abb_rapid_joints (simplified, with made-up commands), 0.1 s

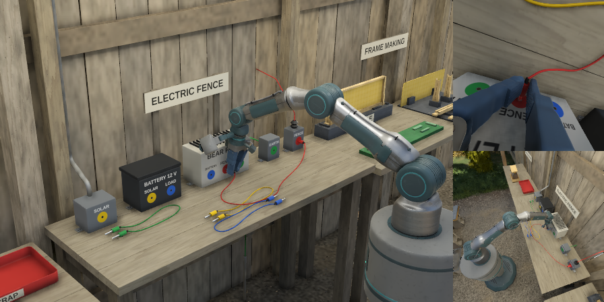R joints 13 58 59 2 53 6, 777 -167 51, 18 -2 -98, 34 94 5, 10. Torso joints 166. Base. Camera -157 1835 1111, 39 -83 -40, -90 -43 0
MoveAbsJ [13.1,58.0,58.9,1.9,52.6,5.7], v10, fine, tool0;
g_MoveTo 10.3;
Set_torso [165.7];
Set_base [0.0,0.0,0.0];

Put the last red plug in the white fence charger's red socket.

MoveAbsJ [13.2,58.0,58.9,1.8,52.2,5.8], v20, fine, tool0;
g_MoveTo 25.3;
